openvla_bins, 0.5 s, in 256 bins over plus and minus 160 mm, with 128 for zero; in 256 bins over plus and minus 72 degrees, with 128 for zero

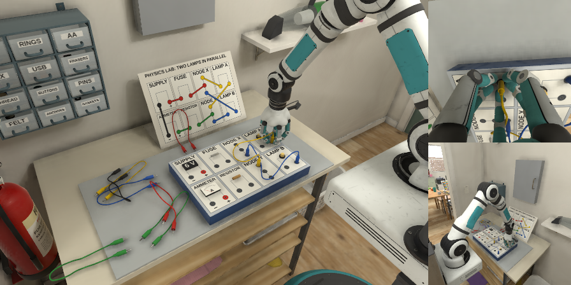R 220 -16 1194, 0 75 66, -43 59 -68, 22, tips 0 -20 147, 21 -7 147, 17 8 148, -11 15 148, -19 -6 147. Base. Camera 811, 1 -77 -63

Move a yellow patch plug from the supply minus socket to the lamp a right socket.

128 128 128 128 128 128 35 128 128 128 128 128 128 125 124 126 136 128 126 128 128 128 128 128 128
